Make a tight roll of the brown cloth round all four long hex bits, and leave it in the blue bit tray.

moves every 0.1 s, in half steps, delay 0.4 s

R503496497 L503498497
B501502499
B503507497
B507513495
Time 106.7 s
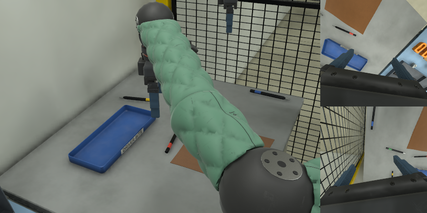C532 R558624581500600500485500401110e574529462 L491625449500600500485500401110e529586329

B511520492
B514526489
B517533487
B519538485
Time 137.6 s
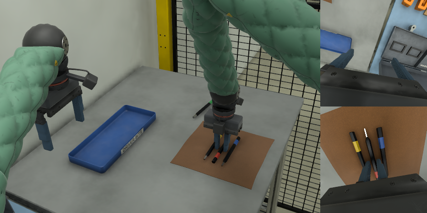C532 R539691481500600500587500451018e519531413 L436625420500600500458500409110e439586294

hold
R501476498
R502454501500500500522
R500440519e498494470
R497440541500502500500e497502486
R496460569500506500500e486520517
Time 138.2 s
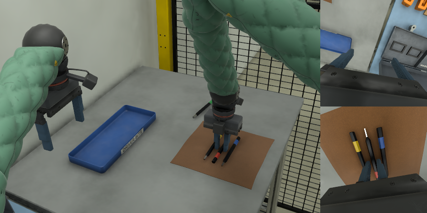C532 R539691481500600500587500451018e519531413 L436625420500600500458500409110e439586294

R494484591500506500500
R493498600500506500500
R493498600500506500500
R494494598502506501500
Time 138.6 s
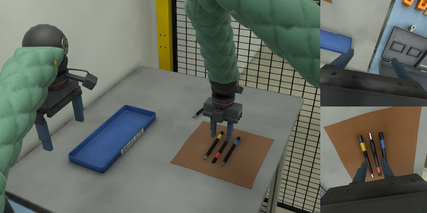C532 R538680486500600500587500450040e521527407 L436625420500600500458500409110e439586294

R496492599502506501500e490548567
R495494597502506501500e493548567
R494494598502506501500e491554566
R492494597502506501500e491556566
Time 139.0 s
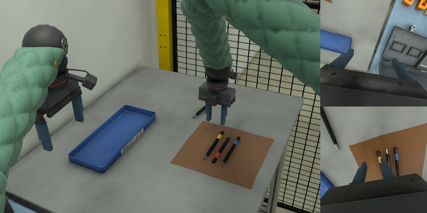C532 R537679506500600499584499446040e519534418 L436626420500600500458500409110e439586294

R491494599501506498500e495558568
R493494586501506498500e497552560
R496496566502504501500e498548548
R498494537
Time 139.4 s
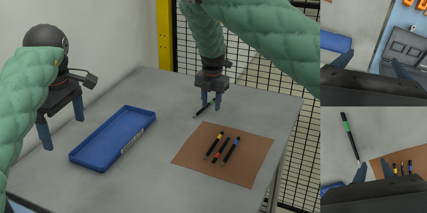C532 R535678527500600499582500443040e519541432 L436625420500600500458500409110e439586294

hold
hold
hold
R501496498
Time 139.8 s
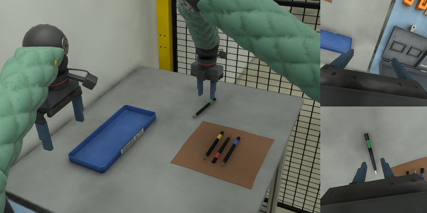C532 R533678546501600499580499440040e520548443 L436626420500600500458500409110e439586294

hold
R501500498500500500488
R500518496
R500540493
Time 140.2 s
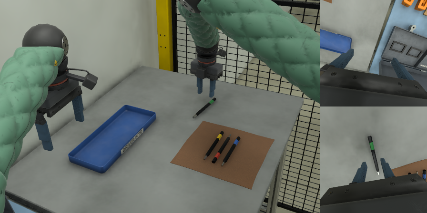C532 R533678548500600500580500440040e520549444 L436625420500600500458500409110e439586294

R500550493
R499548494
R502536497
R504524498
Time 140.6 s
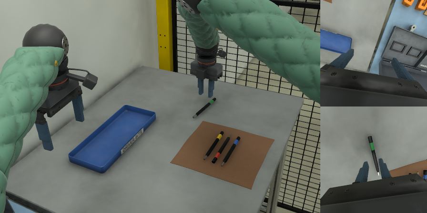C532 R533679548500600500580500440028e520550445 L436625420500600500458500409110e439586294

R503510499
R501502498500500500482
R500496496
R499496494
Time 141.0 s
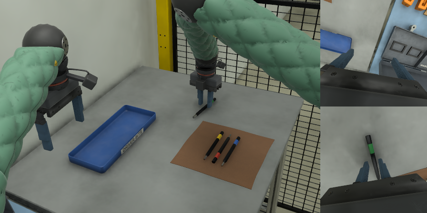C532 R533690547500600500580499440028e518556448 L436626420500600500458500409110e439586294

hold
hold
hold
hold
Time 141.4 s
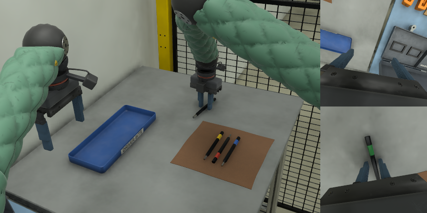C532 R533692547500600499580499440028e518557449 L436625420500600500458500409110e439586294

hold
hold
hold
R500494496
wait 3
R502470497e497500498 L519512503500486500460
R503446495e499486487 L538528508500472500460
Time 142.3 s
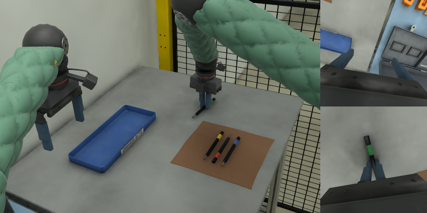C532 R533692547500600499580499440012e518557449 L436626420500600500458500409110e439586294

R503424481e498472470 L548536510500464500460
R505422458500498500500 L546534510502464501460
R509442427502496501500 L546534510502464501466
R512474403500494500500 L547536511500464500500
R512492392500492500500 L549538512501462498500
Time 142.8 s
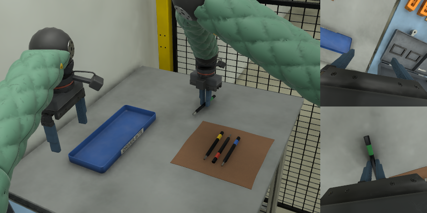C532 R533687547500600500580500440012e519553447 L440629421500600499468499405095e439587295

R512498392500492500500e489476439 L549538512501462498500
R515498391498492499500e493476441 L547536511500462500500
R514498393498492499500e493478441 L547536511500464500500
R513502394500492500500e492484442 L547534511500464500500
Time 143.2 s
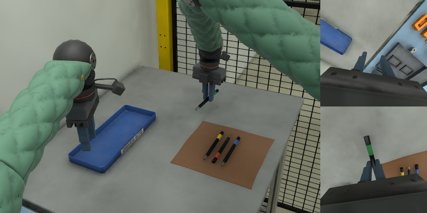C532 R535676533500600500581500442012e519542434 L449637424500600500494500400040e439589298

R512510392500494500500e492488445 L547536511500464500500
R513520394498494499500e492494457 L547536511500464500500
R513530406 L546536513502464501500
R509536430500498500500 L548536514502462501500
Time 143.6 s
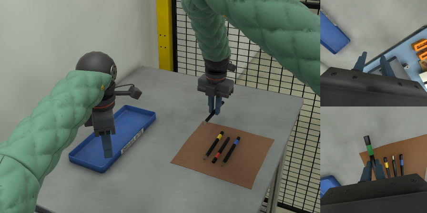C532 R537676511500600500584500447012e520533420 L459645427500600500522500402040e440591302

R505536458500498500500 L547538511500464500500
R503530481 L547538511501464498500
R503520492 L546536513501464498500
R502508497 L547534511500464500500
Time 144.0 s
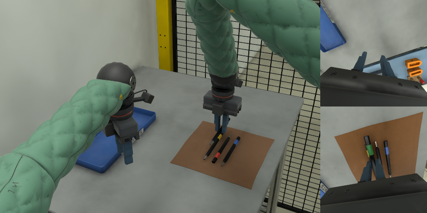C532 R540681489500600500587500450012e521528410 L469654430500600500547500412040e441593307

R502498497500500500540 L548534510502464501500
R502494497500500500540 L547534509502464501500e508516529
R501492498500500500540 L540532509500468500500e508518529
R501494498500500500540 L526518507500480500500e507514523
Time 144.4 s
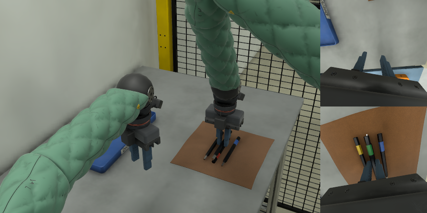C532 R540688484501600500587500451012e520530413 L479662433500600500569500428040e442596313

R501496498500500500531 L509506501500492500500
hold
hold
hold
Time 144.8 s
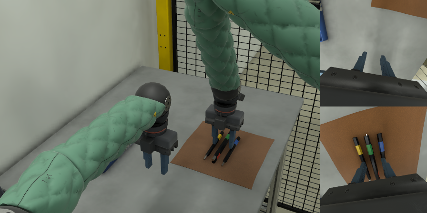C532 R540688484501600500587499451052e520530413 L488670436500600500585500448040e444598319

hold
hold
hold
L502494497
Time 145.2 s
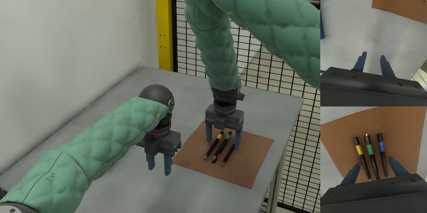C532 R540688484501600500587499451083e520530412 L489671436500600500587500451040e444598320

hold
hold
L502496497
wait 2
R501504498
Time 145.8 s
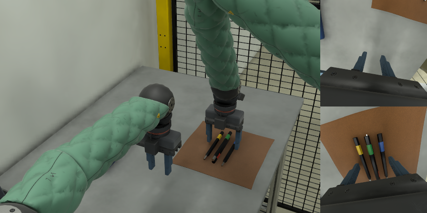C532 R540688484501600500587499451083e520530412 L489671436500600500587500451040e444598320

R501512498
R501514498
R501510498
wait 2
R500496496
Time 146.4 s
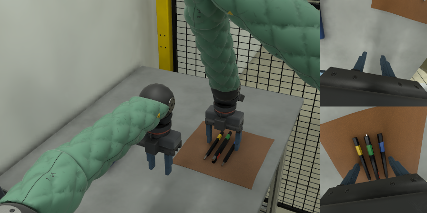C532 R540690484501600500587499451083e519531414 L489671436500600500587500451040e444598320

R500498496502500501480
hold
hold
hold
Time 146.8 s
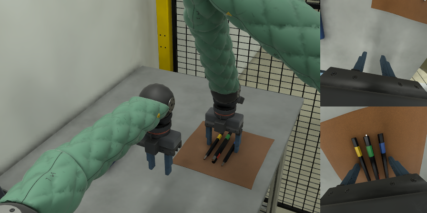C532 R540691484501600500587499451083e519532415 L489671436500600500587500451040e444598320

hold
hold
R502496497500500500483
hold
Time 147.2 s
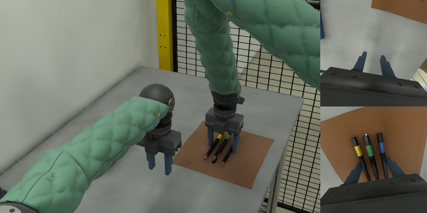C532 R540691484500600500587500451063e520531415 L489671436500600500587500451040e444598320

R501496498
hold
R501496498500500500493
hold
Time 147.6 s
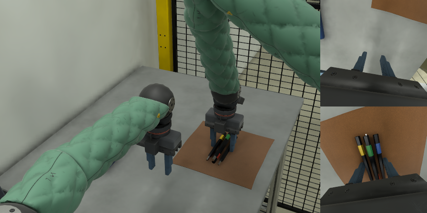C532 R540691484500600500587500451046e519531415 L489671436500600500587500451040e444598320

hold
hold
R502498497500500500506
hold
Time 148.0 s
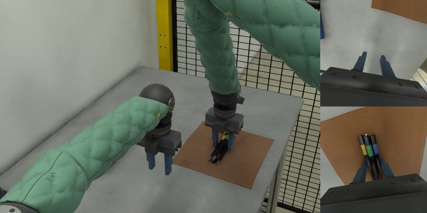C532 R540691484500600500587500451039e519531415 L489671436500600500587500451040e444598320

hold
hold
hold
hold
R501476498
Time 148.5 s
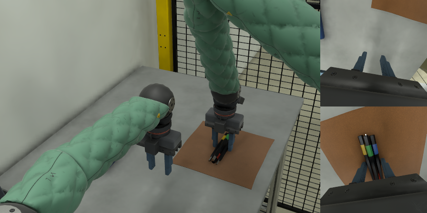C532 R540691484500600500587499451045e519531415 L489671436500600500587500451040e444598320

R499456502 L502498501500500500486
R493446515 L505502518
R485450535 L510510540
R471470560e482526513 L516518565
R462490582 L517524582
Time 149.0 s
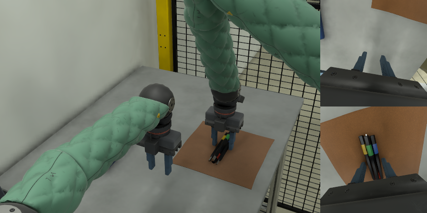C532 R540689484501600500587499451045e519531414 L489671436500600500587500451040e444598320

R458500592 L519528588
R457500589502500501480 L523530586
R463504583502500501500 L530534576
R474508581 L532536568
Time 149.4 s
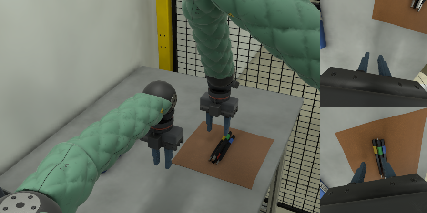C532 R536681493501600500587499451045e519530410 L492674446500600499587500451026e447600328

R495520563 L529532554
R510526544 L525528539
R510518521 L516516520
hold
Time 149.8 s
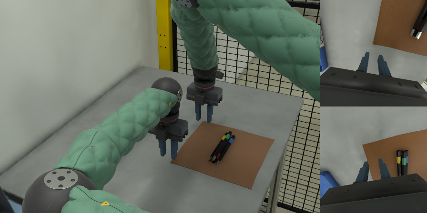C532 R527683513501600499587499451025e515538419 L497682464500600499587499451026e456606345

hold
hold
L501496498
R503498499
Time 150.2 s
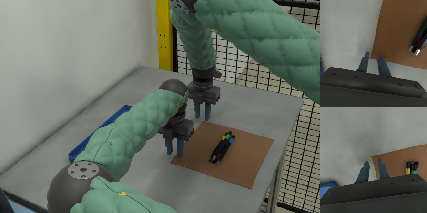C532 R528687522500600500587500451025e515544429 L501687472500600499587500451026e461611353

hold
hold
R502504497 L502504497
R503520495 L504522493
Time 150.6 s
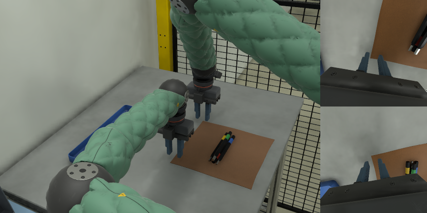C532 R528687521500600500587500451025e515544429 L501687472500600500587500451026e461611354

R505530496 L506530494
R504524498 L504526498
R502514497 L503516499
R502510497 L502512497
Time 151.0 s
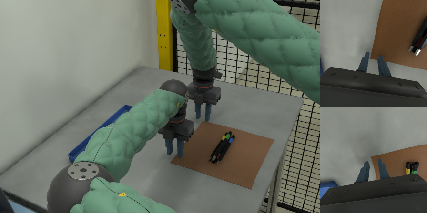C532 R528688521500600500587500451025e515544429 L501688472500600500587500451026e462611354

R502506497499500502494 L502508497502500501494
R505504496 L505506496
R508504495500500500491 L508504495500500500488
R509504494 L509504494
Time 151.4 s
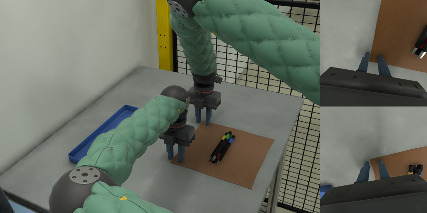C532 R528692521501600500587500451025e514547431 L501692472500600500587500451025e462614354

R509502494500500500496 L509502494502500501495
R510500492 L509502494
R510500492501500503495 L509500494500500500495
R510500492 L510500492
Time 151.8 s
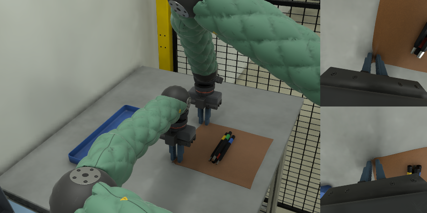C532 R529692521501600500587499451012e514547432 L502692471500600499587500451013e462614354

R506500494500500500500
R503500495 L503502495
hold
hold
